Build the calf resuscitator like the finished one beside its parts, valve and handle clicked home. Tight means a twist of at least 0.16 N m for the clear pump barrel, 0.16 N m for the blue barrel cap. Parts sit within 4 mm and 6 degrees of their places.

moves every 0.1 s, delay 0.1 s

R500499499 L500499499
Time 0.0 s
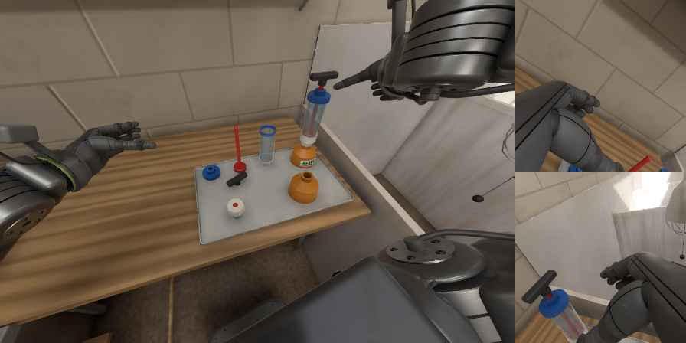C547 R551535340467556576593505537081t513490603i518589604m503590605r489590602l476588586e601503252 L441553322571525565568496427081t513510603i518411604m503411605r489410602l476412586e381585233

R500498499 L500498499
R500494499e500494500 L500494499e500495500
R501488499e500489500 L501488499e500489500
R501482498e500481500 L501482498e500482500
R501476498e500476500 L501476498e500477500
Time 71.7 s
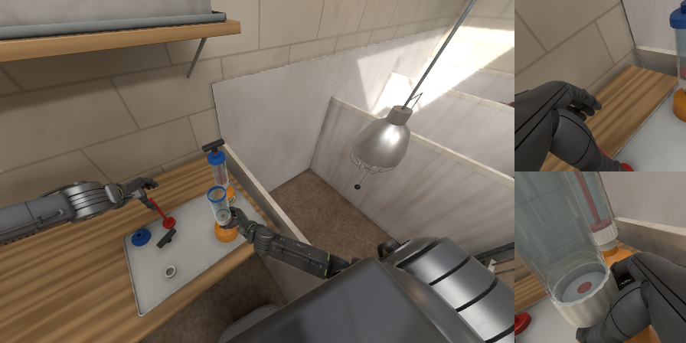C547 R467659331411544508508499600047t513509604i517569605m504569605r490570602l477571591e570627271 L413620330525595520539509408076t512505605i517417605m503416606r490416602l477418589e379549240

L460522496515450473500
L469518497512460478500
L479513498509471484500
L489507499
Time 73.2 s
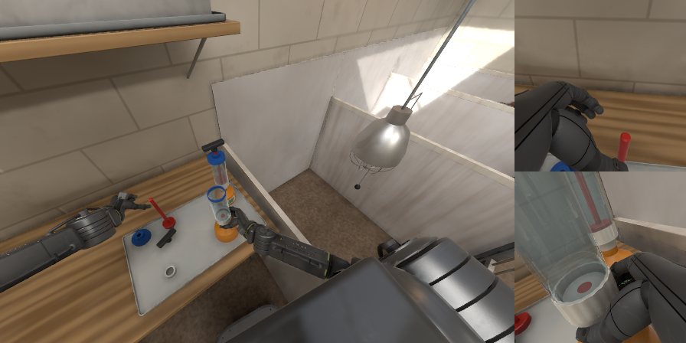C547 R467659331411544508508499600047t512509605i517569605m504569605r490570602l477571591e570627271 L399630333531577556588500452056t512495605i517428605m503425605r490426602l477428592e377571233

L508517513t500490500i500510500m500512500r500512500l500504500e508510517
L507515510t500490500i500505500m500505500r500505500l500504500e508509516
Rt500501499 L505509507t500497500i500503500m500505500r500505500e505505510
Lt500497500e503502506
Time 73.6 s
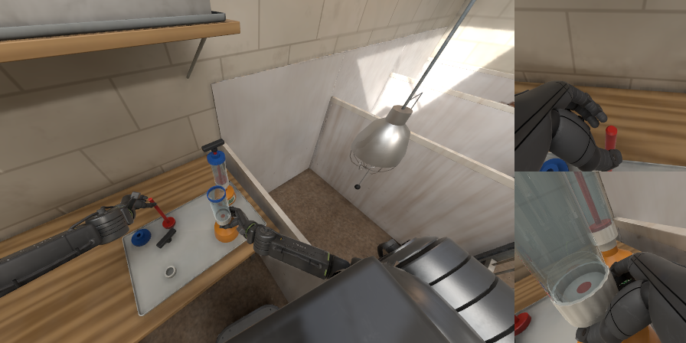C547 R467659331411544508508499600047t512509605i517569605m504569605r490570602l477571591e570627271 L401635336531577556588500452034t512484605i517439605m504437605r490437603l477436592e379573237

Lt501495499i500504500
Lt500499500i501500500
Lt500499500m500501500
Lt500501500i500499500
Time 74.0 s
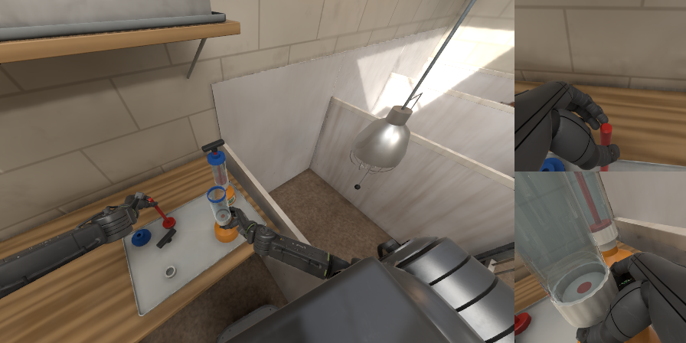C547 R467659331411544508508499600047t512509604i517569605m504569605r490570602l477571591e569627271 L402637337531577556588500452027t513480605i518441605m504440605r490440603l477438592e380574239

hold
hold
L502499499
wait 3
Lt500496500i500504500m500504500r500505500l500503500
Lt500495500i500505500m500505500r500506500l500505500
Rt501501501 Lt500495500i500505500m500505500r500506500l500505500
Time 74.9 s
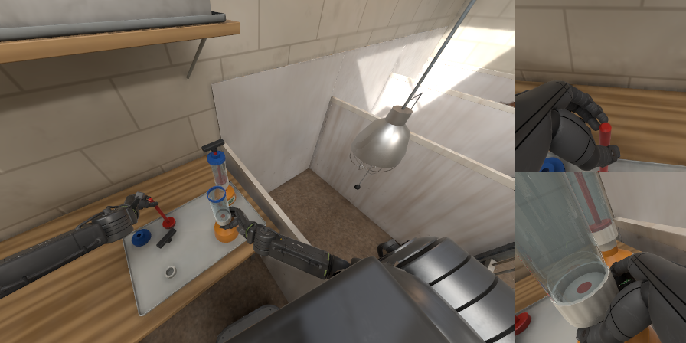C547 R467659331411544508508499600047t512509604i517569605m504569605r490570602l477571591e569627271 L402636337531577556588500452026t513480604i517441605m504441605r490441603l477439592e380574239

Lt500496500i500505500m500505500r500506500l500505500
Lt500496500i500505500m500505500r500506500l500506500
Lt500496500i500505500m500505500r500506500l500506500
Lt500496500i500505500m500505500r500506499l500506500
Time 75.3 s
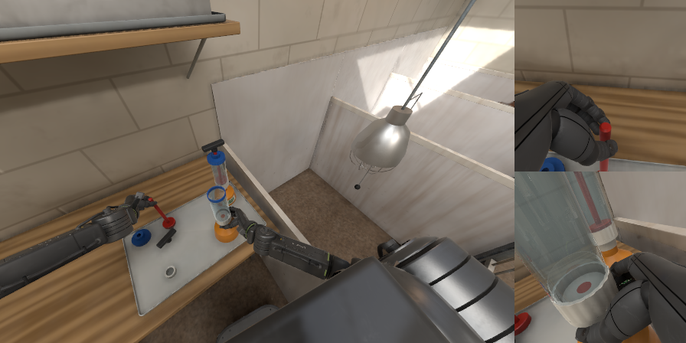C547 R467659331411544508508499600047t513509605i517569605m504569605r490570602l477571591e569627271 L402636337531577556588500452012t513474604i517449605m504449605r490450603l477447592e380574239

Lt500496500i500505500m500505500r500506499l500506500
Rt500502499 Lt499500500i500506500m500500499r500505500l500506500
Lt500495498i500502499m500501499r500502500
Lt501489497i500503498m500502499
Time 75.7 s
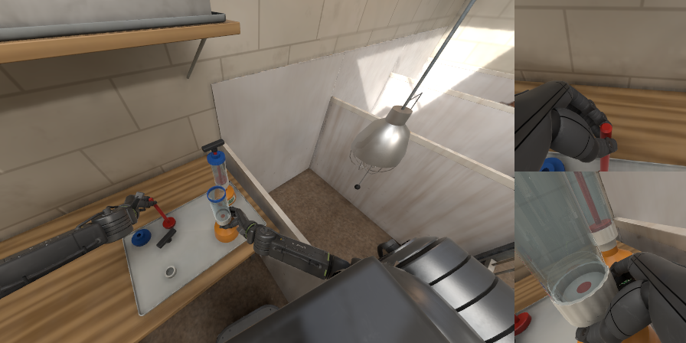C547 R467659331411544508508499600047t513510605i517569605m504569605r490570602l477571591e569627271 L402636337531577556588500452009t513474605i518453606m504451605r489457602l476454592e380574239

Rt500501500 Lt501491497i500502498
L502496500i500504498m500503499r500501500l500501500
L503486500t500493498
L506473502m500504499
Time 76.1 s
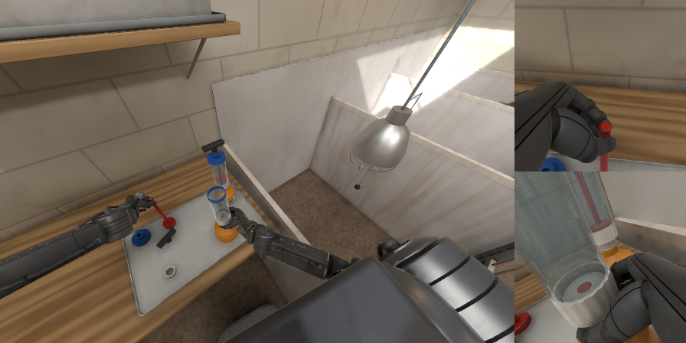C547 R467659331411544508508499600047t513510604i517569605m504569605r490570602l477571591e569627271 L402636337531577556588500452007t513471604i518452605m503451606r490457602l476456592e380574239

L515459505500502500500e497480504
L525449509500505501500e499475510
L533442512499507501500t501492498m500504498e501470515
L537439514499508501500t501491498i499505499e504471518
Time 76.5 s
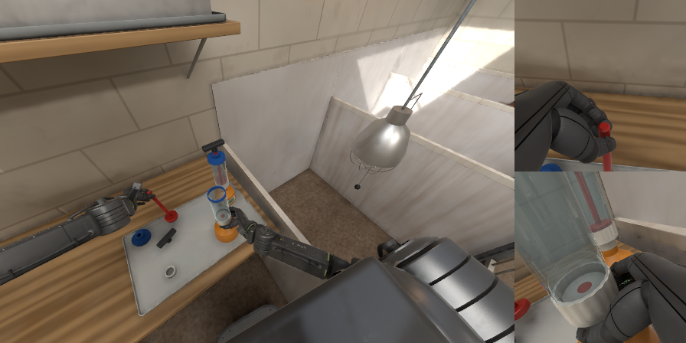C547 R467659331411544508508499600047t513510604i517569605m504569605r490570602l477571591e570627271 L406625339531577556587500451007t513471604i518452605m503451606r490458602l476456592e379569240

L538437515499508501500t501490497i499506498m501504498e506469520
L539436515499508501500e507469520
Rt501501500 L539437514499508501500e510468521
L539437514499508501500m500505498e512467521
